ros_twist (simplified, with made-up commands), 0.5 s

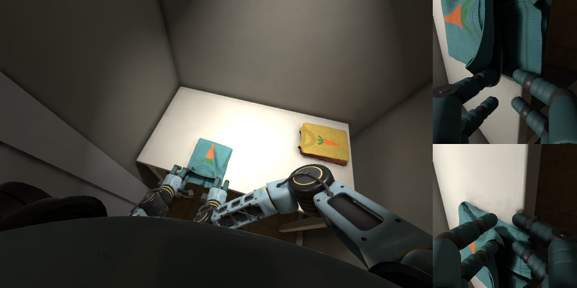R 317 30 31, 76 -9 -65, -64 7 -76, 15, tips 19 -16 131, 19 16 131, -19 16 131, -19 -16 131. L 336 202 31, 76 -8 -64, -64 7 -77, 17, tips 19 16 131, 19 -16 132, -19 -15 131, -19 16 131. Base. Camera 117 14 719, 49 10 -87, 19 -98 0

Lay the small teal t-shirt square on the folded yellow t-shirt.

right_twist: {linear: {x: -0.030, y: 0.003, z: 0.002}, angular: {x: 0.00, y: 0.00, z: 0.00}}
right_gripper: {position: 0.015}
right_thumb: {thumb_x: 0.000, thumb_y: 0.000, thumb_z: 0.000}
right_index: {index_x: 0.000, index_y: 0.000, index_z: 0.000}
right_middle: {middle_x: 0.000, middle_y: 0.000, middle_z: 0.000}
right_ring: {ring_x: 0.000, ring_y: 0.000, ring_z: 0.000}
left_twist: {linear: {x: -0.031, y: 0.003, z: 0.002}, angular: {x: 0.00, y: 0.00, z: 0.00}}
left_gripper: {position: 0.015}
left_thumb: {thumb_x: 0.000, thumb_y: 0.000, thumb_z: 0.000}
left_index: {index_x: 0.000, index_y: 0.000, index_z: 0.000}
left_middle: {middle_x: 0.000, middle_y: 0.000, middle_z: 0.000}
left_ring: {ring_x: 0.000, ring_y: 0.000, ring_z: 0.000}
cmd_vel: {linear: {x: 0.000, y: 0.000}, angular: {z: 0.000}}
